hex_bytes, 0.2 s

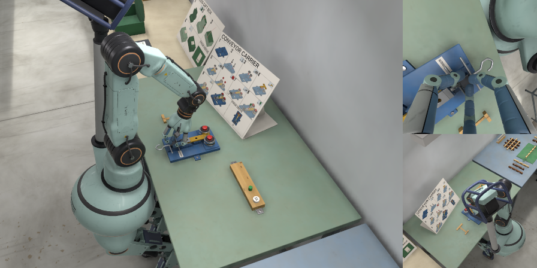R -121 1056 979, -37 92 -11, -74 -22 64, 12, tips 0 -19 145, 6 2 141, -15 8 145. Base. Camera 1105, 0 72 70, 100 0 0

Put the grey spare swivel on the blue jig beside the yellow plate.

7FD7FE808800800800ED78007DB82181B8158197F1834827800800800
